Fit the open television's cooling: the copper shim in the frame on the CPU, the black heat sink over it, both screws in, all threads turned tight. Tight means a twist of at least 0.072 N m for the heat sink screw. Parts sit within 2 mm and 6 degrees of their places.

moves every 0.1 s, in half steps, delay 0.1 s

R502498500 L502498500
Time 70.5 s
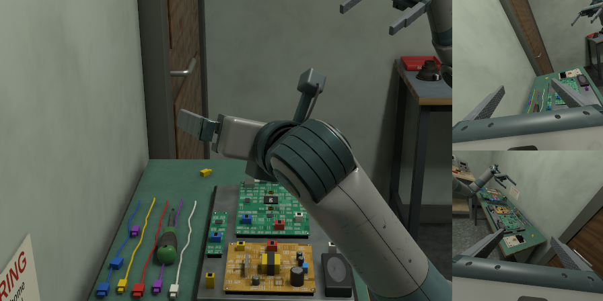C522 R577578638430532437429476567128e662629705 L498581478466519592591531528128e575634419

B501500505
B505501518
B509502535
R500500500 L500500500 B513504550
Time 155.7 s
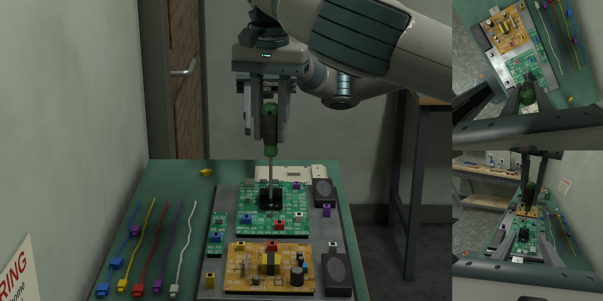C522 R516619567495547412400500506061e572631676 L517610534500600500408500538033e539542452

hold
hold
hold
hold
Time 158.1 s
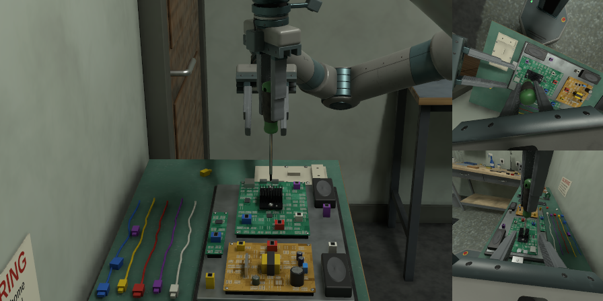C522 R516619567495547412400500506061e572631676 L518606552501600499555499416033e551513477

hold
L503504497502494500500
L503500497
hold
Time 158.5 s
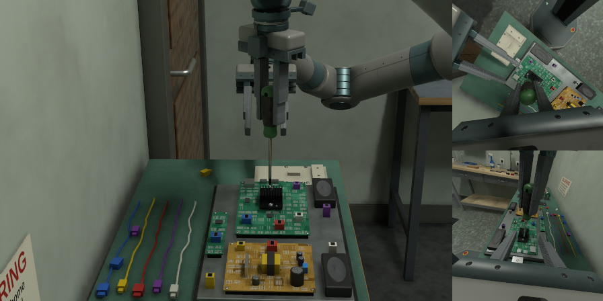C522 R516619567495547412400500506061e572631676 L518608552500600500567500426033e551513479

L502498499500500500500
hold
L502500499
L502502499
L504506499
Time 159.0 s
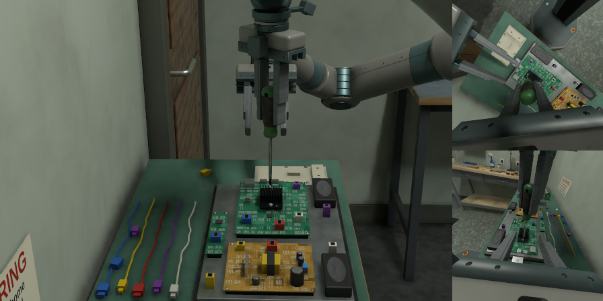C522 R516619567495547412400500506061e572631676 L518608552500600500567500426033e551513478

L502508499
L502506499
hold
hold
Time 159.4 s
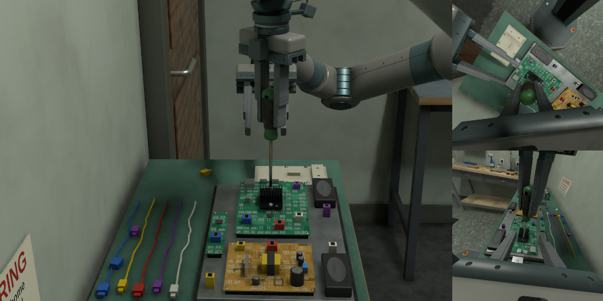C522 R516619567495547412400500506061e572631676 L518609552500600500567500426033e550513478

L503502497500548500500
L503502495500598500500e469540476
L503502495500638500500
L503502495500654498500e458560469
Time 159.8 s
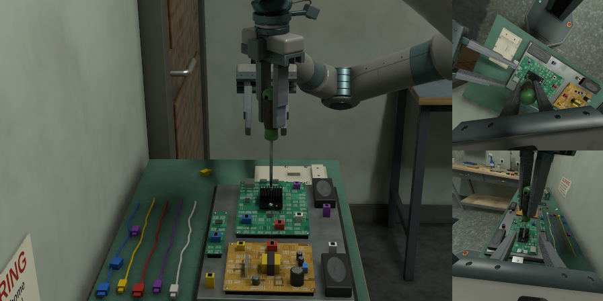C522 R516619567495547412400500506061e572631676 L518609552500600500551500414033e549516477

L501502494500658498500
L501502494500660498500e462564477
L501502494500660498500
L501500494500660500500e467560484
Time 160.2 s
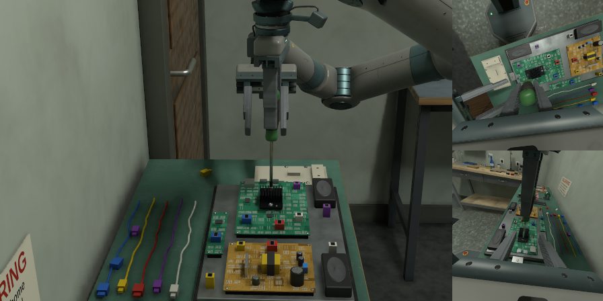C522 R516619567495547412400500506061e572631676 L518609552500600500468500405033e543525472

L499500496500660500500
L499500496500660500500e470556489
L499500496500660500500
L499500498500660500500e476550496
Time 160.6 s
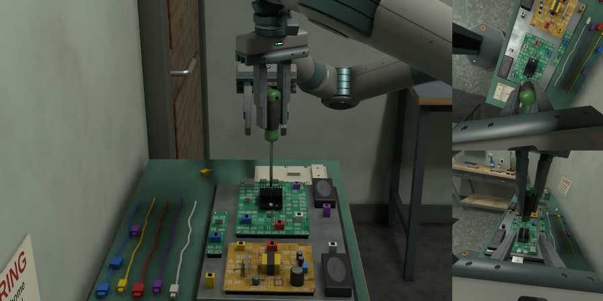C522 R516619567495547412400500506061e572631676 L518609551500600500406500465033e538534469

L499500498500660500500
L499500498498660500500e479548501
L500500500500660500500
L500500500500660500500e481546504
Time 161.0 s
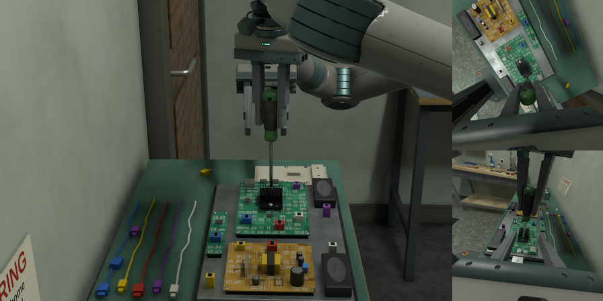C522 R516619567495547412400500506061e572631676 L518609551500600500414500551033e534542468

L500500500500660500500
L500500500500660500500e484540506
L502500500498658500500
L502500500498656500500
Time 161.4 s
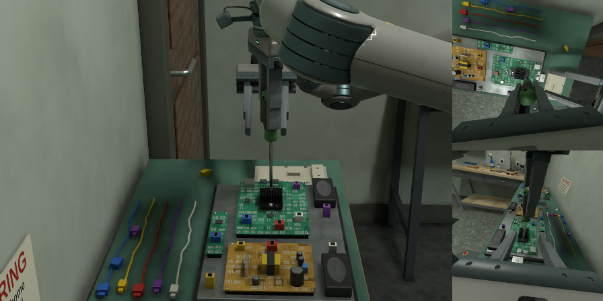C522 R516619567495547412400500506061e572631676 L517609552500600500485500599033e531549468

L502500500498654500500e486538509
L502500499500650500500
L503496497500614500500
L503492497
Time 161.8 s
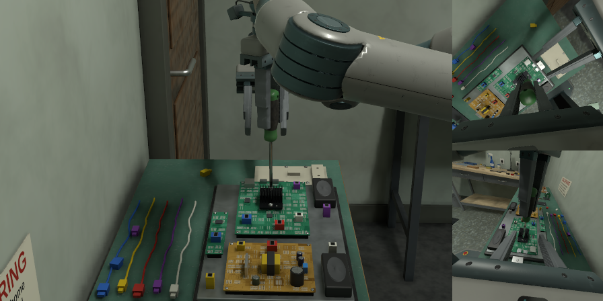C522 R516619567495547412400500506061e572631676 L518609552500600500565500576033e529555469

L503490497500492500500e501494502
L501492496498426501500e508474502
L502494499500378502500e510468500
L500496498500354502500
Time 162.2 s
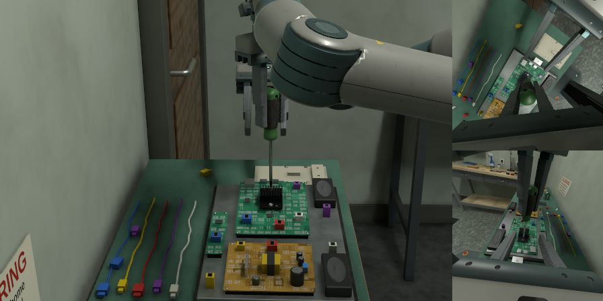C522 R516619567495547412400500506061e572631676 L518609552500600500575500567033e529555469

L501498496500344502500e511466497
L501498494500342500500
L503498495502340500500e515460496
L503496495501340502500
